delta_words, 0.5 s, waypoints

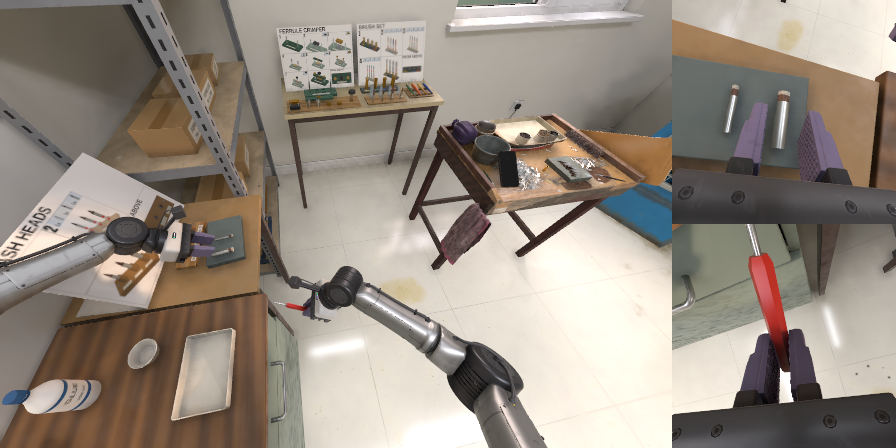R -74 672 179, -56 82 -10, -2 11 99, 13. L -366 557 325, 73 64 23, 30 0 -96, 30. Base. Camera 1432, 0 81 59, 100 0 0

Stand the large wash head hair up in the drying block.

R right 0 close 12 L right 3 down 34 near 1 tipaway 0 B500500500
